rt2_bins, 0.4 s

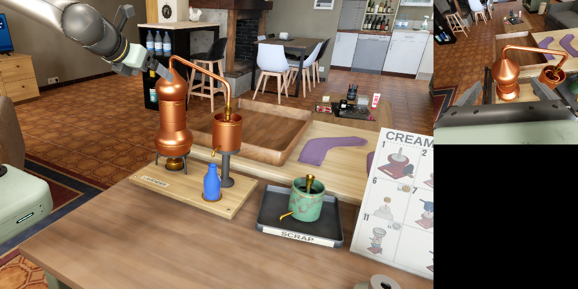R 312 432 327, 4 82 -57, 100 -5 0, 110. Base. Camera 834 -179 499, -42 80 -43, 88 47 3

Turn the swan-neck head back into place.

0 127 120 134 128 128 128 0 128 128 128
